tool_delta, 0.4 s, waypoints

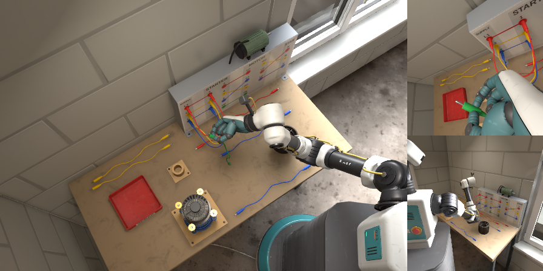R -19 1057 432, -74 36 -57, -32 56 76, 0, tips 18 35 106, 19 55 108, 6 45 63, -10 43 56, -22 42 51. Base. Camera 1418, -4 92 39, 100 5 0

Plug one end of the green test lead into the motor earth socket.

R441551473490498525500t501506497i501494496m500500500r500500500l501500500 B500500500
